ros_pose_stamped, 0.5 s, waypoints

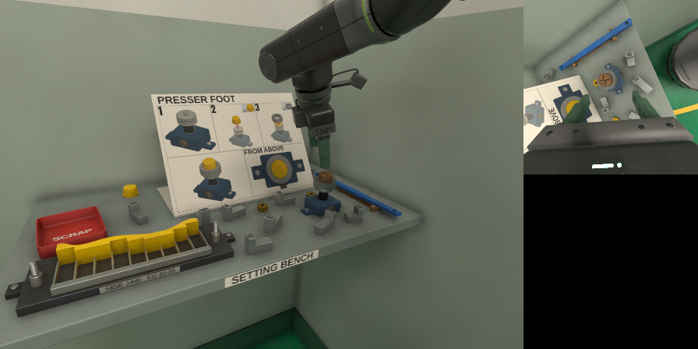R 614 -151 164, 12 -35 -93, -87 41 -27, 78. Camera 166 295 331, 78 -52 -34, -54 -84 3
pose: {position: {x: 0.6138, y: -0.1512, z: 0.1639}, orientation: {x: 0.510, y: -0.839, z: 0.185, w: 0.042}}
gripper: {position: 0.0780}

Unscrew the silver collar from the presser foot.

pose: {position: {x: 0.6281, y: -0.1953, z: 0.1418}, orientation: {x: 0.472, y: -0.882, z: -0.001, w: -0.002}}
